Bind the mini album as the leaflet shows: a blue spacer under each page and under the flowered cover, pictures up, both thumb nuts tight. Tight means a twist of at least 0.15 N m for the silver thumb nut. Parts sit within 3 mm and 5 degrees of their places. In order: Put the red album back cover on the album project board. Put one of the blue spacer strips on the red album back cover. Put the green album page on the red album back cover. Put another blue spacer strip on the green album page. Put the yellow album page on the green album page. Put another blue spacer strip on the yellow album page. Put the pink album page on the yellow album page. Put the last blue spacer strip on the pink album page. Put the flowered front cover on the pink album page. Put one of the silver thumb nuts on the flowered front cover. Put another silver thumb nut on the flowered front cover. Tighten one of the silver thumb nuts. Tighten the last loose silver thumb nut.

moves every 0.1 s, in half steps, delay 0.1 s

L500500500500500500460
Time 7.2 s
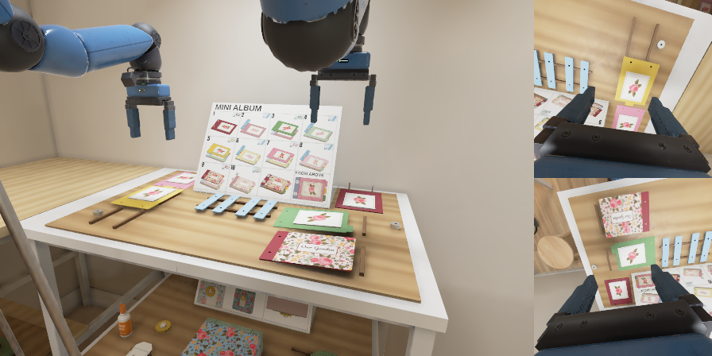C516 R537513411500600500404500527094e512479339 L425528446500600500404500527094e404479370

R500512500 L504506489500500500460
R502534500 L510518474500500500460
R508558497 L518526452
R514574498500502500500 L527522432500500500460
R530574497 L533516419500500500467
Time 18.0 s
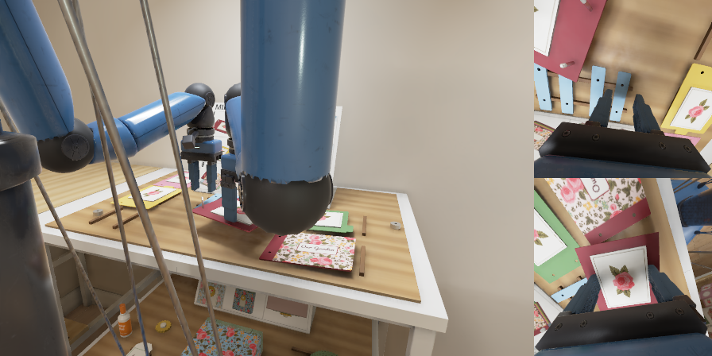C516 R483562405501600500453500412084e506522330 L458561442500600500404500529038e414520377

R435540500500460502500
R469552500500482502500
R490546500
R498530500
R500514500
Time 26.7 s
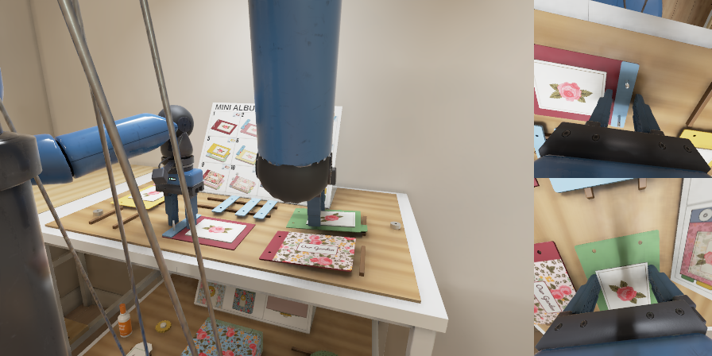C516 R531572424507600498526500597084e510520348 L452573412500600500405500530038e397522354

R493458497 L498458502
R472450493 L492448520
R446454486500502502500 L484448542
R422472478501502504500 L476466566500498500500
R410492477 L471488579
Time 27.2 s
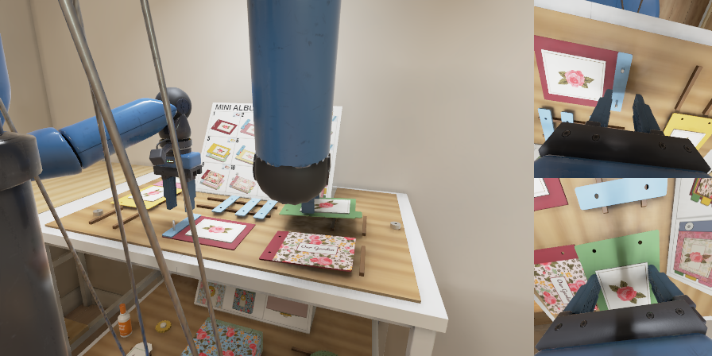C516 R523561422506600499527500596084e508521345 L449561419500600500405500530038e401522359

R406500477501500504500 L467500584
R406502476501502504500 L468500586
R407500473501502504500 L469500583
R407500473501502504500 L472500575
R406500476501502506500 L477500559
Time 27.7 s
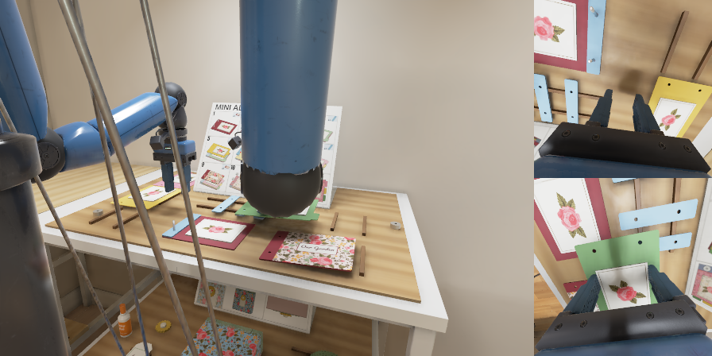C516 R498561415504600499528499596084e505522338 L440561441501600500404501529038e408521372

R406502476 L484498542
R410500475501500504500 L492498522
R416500478501502504500
R431500483
R453500487499500504500
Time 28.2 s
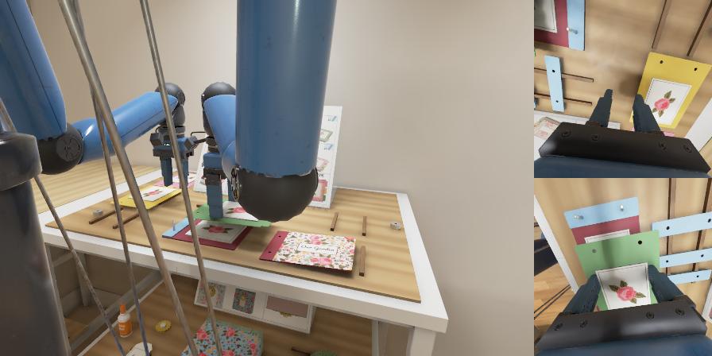C516 R475561409502600500529499596084e503522336 L437561449500600500404500529038e409520377

R476500494 L500500500
R492500500
hold
hold
R489504504
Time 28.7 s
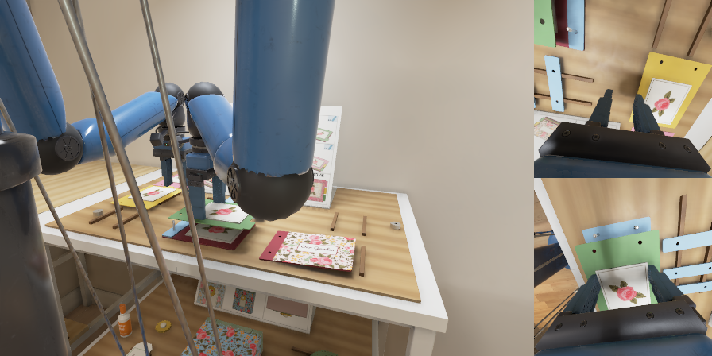C516 R469561407500600500529500596084e502522337 L438561449500600500404500529038e409520376

R477510508
R477514508
R483516505502500500500
R492512502
R498510500
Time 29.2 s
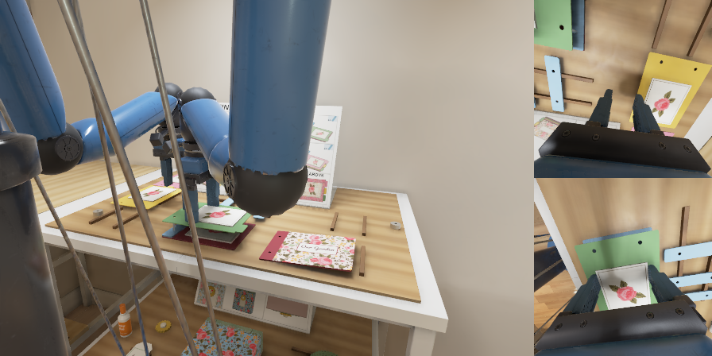C516 R464564409500600500529500596084e501521339 L437561449500600500404500529038e409520376

R500508500
R500508500
R500506500
hold
hold
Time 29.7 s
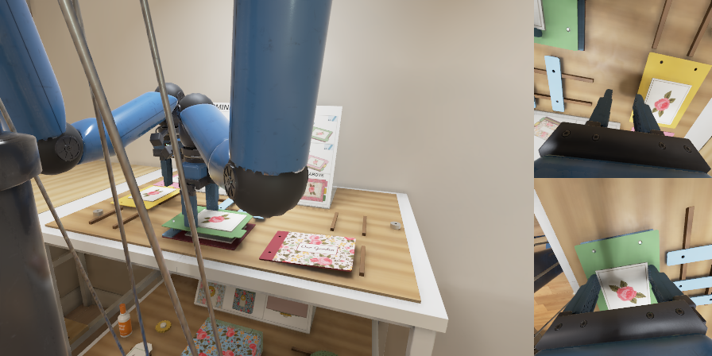C516 R464567409500600500529499596084e501521339 L437561449500600500404500529038e409520376

hold
R500508500
R500518500
R500522498
R500518500
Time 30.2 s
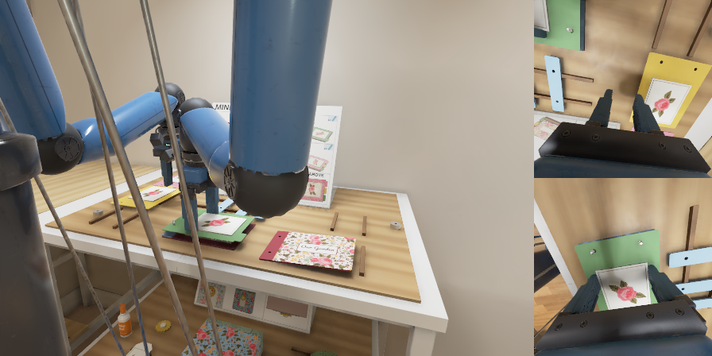C516 R464570409500600500529500596084e501521338 L437561449500600500404500529038e409520376

R500512500
R500504500500500500510
hold
hold
hold
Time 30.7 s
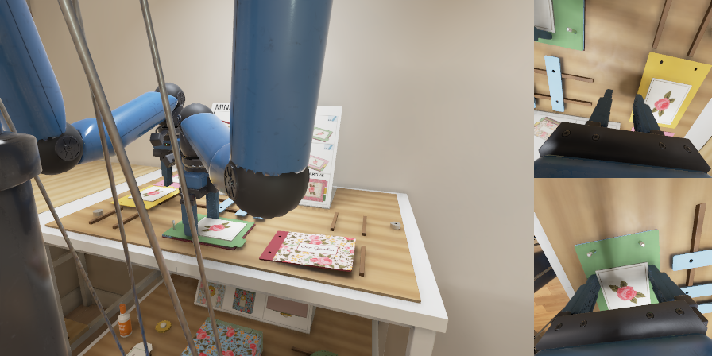C516 R464571409500600500529500596094e501521338 L437561449500600500404500529038e409520376

hold
hold
R502474500
R509450504500494500460 L504500499
R536450516500464500460 L526500495
R562464527500430500460 L553500492
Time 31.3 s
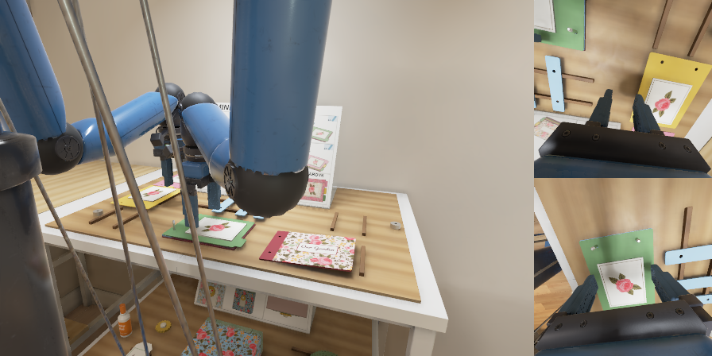C516 R466565410500600501524499597094e501521339 L438561449500600500404500529038e409520376

R580480533498414500500 L579498489
R586494536500410498460 L597500485
R587500538500408498500 L603500484
R587500538500408498500 L599498485
R586500536500408498500 L579498489
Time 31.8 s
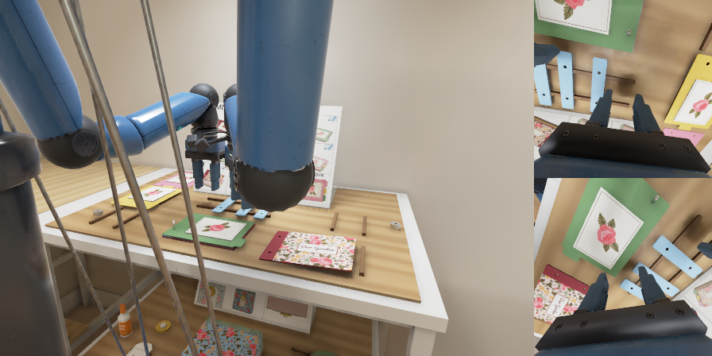C516 R491561420500600500438500579045e504521344 L465561445500600500404499529038e418518382

R582500535502412498500 L555500491
R569500529502426500500 L529500494
R551500523500444500500
R529500511500468498500 L500498500
R509498504
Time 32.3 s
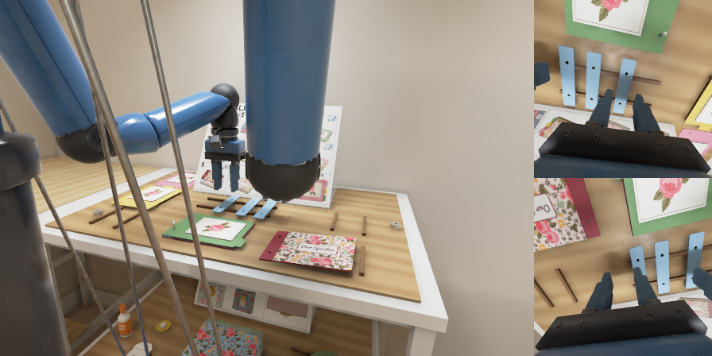C516 R507561427500600500405500530038e506520349 L473561444500600500404500529038e422517383

hold
hold
L500522500
L500544500500502500500
L500546500
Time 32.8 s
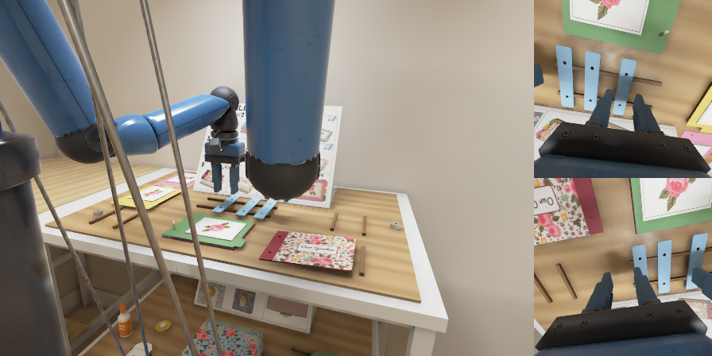C516 R507561427500600500404500529038e506520349 L473566444500600500405500530038e422517383

L500538500
L500524498
hold
L500500500
L500500500500500500462
hold
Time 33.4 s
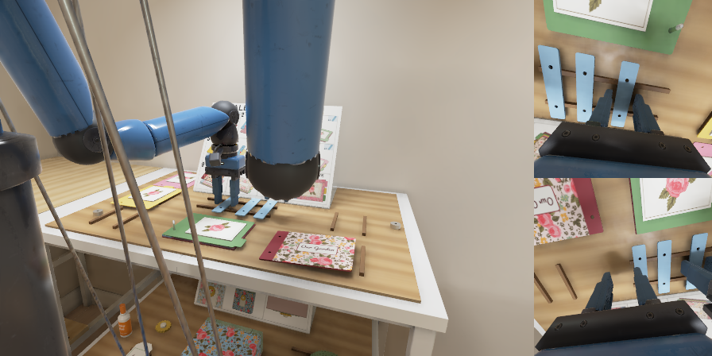C516 R507561427500600500404500530038e506520349 L473571444500600500405500530038e421517383

hold
hold
hold
hold
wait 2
L500476498
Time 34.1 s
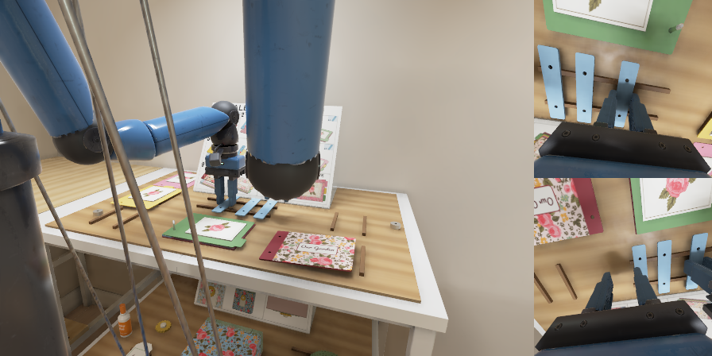C516 R507561427500600500404500530038e506520349 L473571444500600500405500530025e421517383

L497454493
L484452470
L471462443
L461478426
L458494422
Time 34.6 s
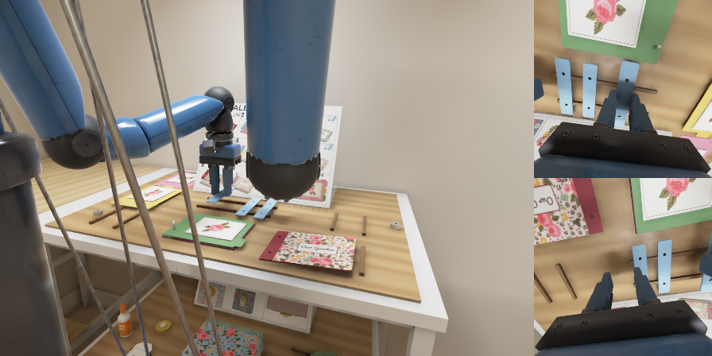C516 R507561427500600500404500530038e506520349 L468561435500600501405500530025e415520374

L465500435
L477502454498498500500
L490502478
L497500493
L500500500
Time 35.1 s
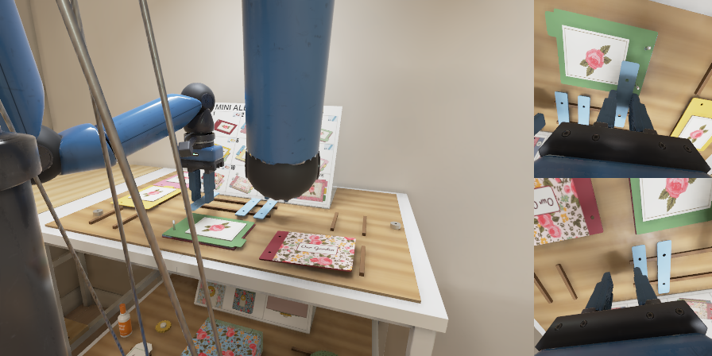C516 R507561427500600500404500530038e506520349 L462561423500600500404500529025e408522366

hold
L498500498
L487500486
L475504474
L465506464
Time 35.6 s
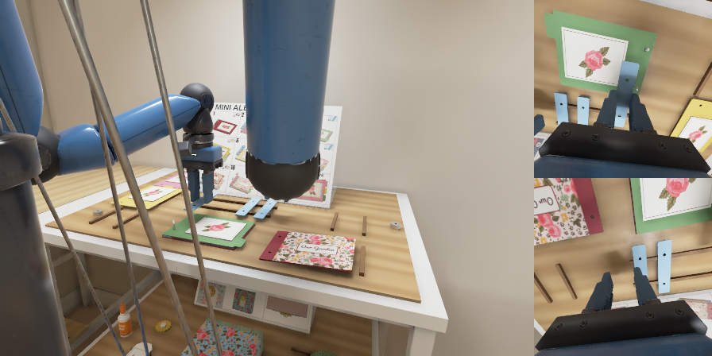C516 R507561427500600500404500530038e506520349 L460562421500600500404500529025e405522363

L459508459
L467512466
L479516478
L490514490
L498510498
